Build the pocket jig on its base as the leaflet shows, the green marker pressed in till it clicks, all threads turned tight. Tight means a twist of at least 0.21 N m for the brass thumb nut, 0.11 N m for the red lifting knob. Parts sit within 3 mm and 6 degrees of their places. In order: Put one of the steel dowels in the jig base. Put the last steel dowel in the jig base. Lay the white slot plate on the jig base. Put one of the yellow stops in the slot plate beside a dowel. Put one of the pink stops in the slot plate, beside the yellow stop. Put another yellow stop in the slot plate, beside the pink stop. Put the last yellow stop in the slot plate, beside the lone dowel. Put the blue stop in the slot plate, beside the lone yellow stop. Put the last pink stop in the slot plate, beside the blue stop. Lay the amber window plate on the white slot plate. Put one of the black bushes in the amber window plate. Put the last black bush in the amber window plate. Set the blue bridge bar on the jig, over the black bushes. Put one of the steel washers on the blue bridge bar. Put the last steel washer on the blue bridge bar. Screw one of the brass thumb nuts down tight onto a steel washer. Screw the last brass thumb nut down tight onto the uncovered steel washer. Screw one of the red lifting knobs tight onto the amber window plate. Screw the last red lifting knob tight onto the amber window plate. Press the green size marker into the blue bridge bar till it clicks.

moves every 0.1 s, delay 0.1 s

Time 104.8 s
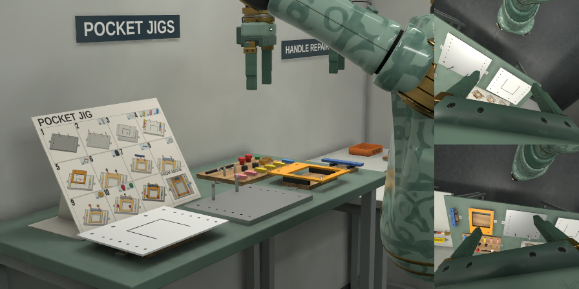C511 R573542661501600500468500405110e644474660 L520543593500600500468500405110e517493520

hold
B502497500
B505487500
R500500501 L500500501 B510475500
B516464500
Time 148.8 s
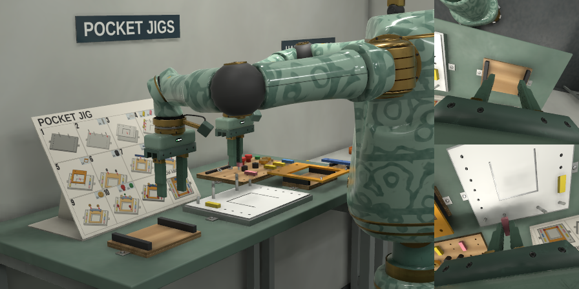C511 R510604677501600499436500423013e561537728 L473598587501600500437500423050e506537522

R494500445
R494500445
R494501445
R494504447
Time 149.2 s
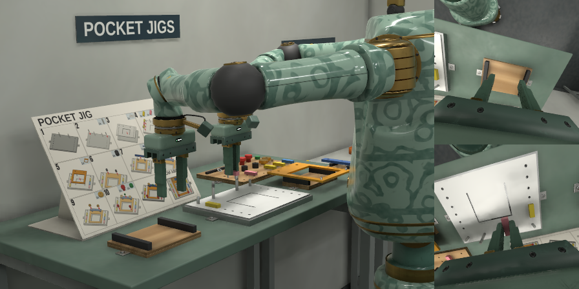C511 R507605653501600499436500423013e549536713 L473598587501600500437500423050e506537522

R496514456
R497524467
R498526482
R499522494
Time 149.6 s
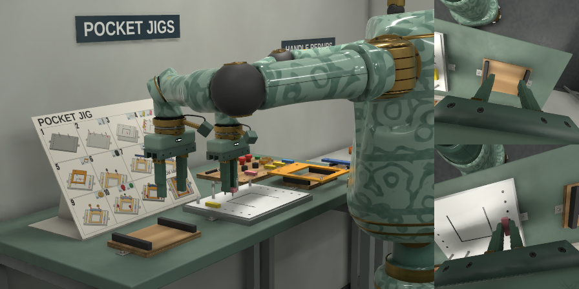C511 R505612636501600499436500423013e541540697 L473598587501600500437500423050e506537522

R500512500
R501504500
hold
hold
R500503501501499500500
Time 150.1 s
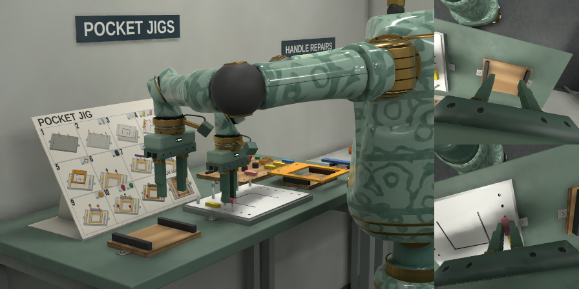C511 R504617635501600499436500423013e541544695 L473598587500600500437500423050e507537522

R500506501
R501506500
R501505500500500501500
R501505500
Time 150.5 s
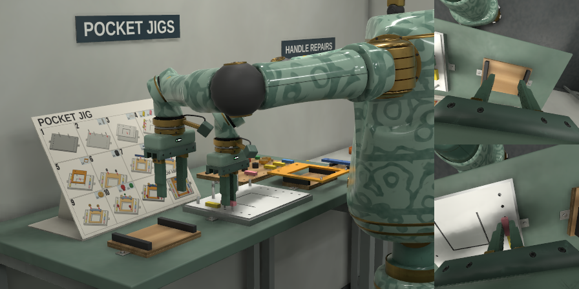C511 R504619635501600500436500423013e541546694 L473598587501600500437500423050e506537522

R500505500
R500505500
R501505500
R501504500
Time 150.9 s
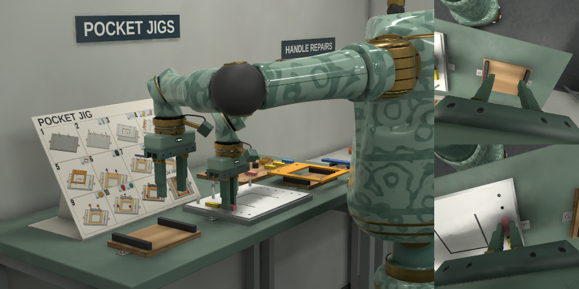C511 R504621635500600499436500423013e542547694 L473598587501600500437500423050e506537522

R500501500
hold
hold
R500500500500500500512
R500499500
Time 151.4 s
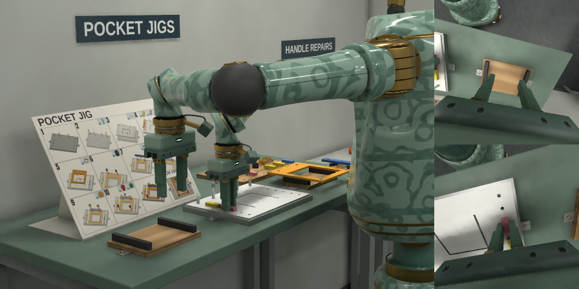C511 R504622635501600499436500423013e542548694 L473598587501600500437500423050e507537522

hold
R501497500
R501486501
R502474505
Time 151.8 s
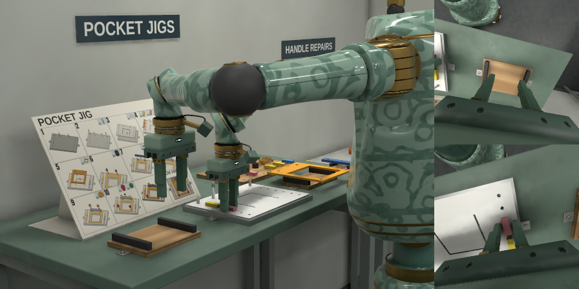C511 R504622635501600499436500423025e542547694 L473598587501600500437500423050e507537522

R506470518
R510472532
R513482545
R515492552
